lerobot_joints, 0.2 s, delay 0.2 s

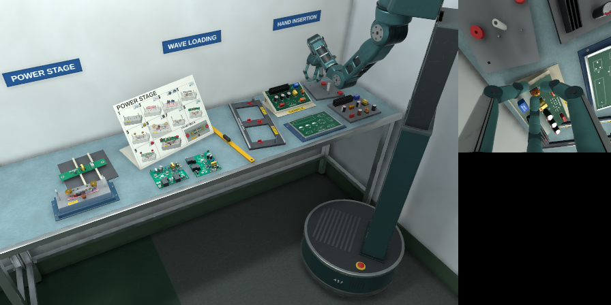R joints 39 27 87 -30 -87 -134, 421 -346 130, 0 1 -100, 2 100 1, 24, tips 0 -20 152, 17 10 153, -18 10 153. Torso joints 741. Base. Camera -35 1557 1145, 35 -70 -62, -89 -45 -1
{"j1.pos": 39.0, "j2.pos": 27.0, "j3.pos": 86.9, "j4.pos": -30.2, "j5.pos": -87.1, "j6.pos": -133.7, "grip.pos": 16, "thumb_x.pos": 0.0, "thumb_y.pos": -20.2, "thumb_z.pos": 152.4, "index_x.pos": 17.4, "index_y.pos": 10.0, "index_z.pos": 152.6, "middle_x.pos": -17.5, "middle_y.pos": 10.1, "middle_z.pos": 152.8, "t1.pos": 741.1, "forward.pos": 0.0, "left.pos": 0.0, "turn_left.pos": 0.0}

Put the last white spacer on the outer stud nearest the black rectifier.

{"j1.pos": 49.6, "j2.pos": 33.2, "j3.pos": 69.3, "j4.pos": -31.6, "j5.pos": -77.8, "j6.pos": -127.4, "grip.pos": 16, "thumb_x.pos": 0.0, "thumb_y.pos": -20.3, "thumb_z.pos": 152.4, "index_x.pos": 17.5, "index_y.pos": 10.2, "index_z.pos": 152.6, "middle_x.pos": -17.6, "middle_y.pos": 10.3, "middle_z.pos": 152.7, "t1.pos": 741.2, "forward.pos": 0.1, "left.pos": 0.0, "turn_left.pos": 0.0}
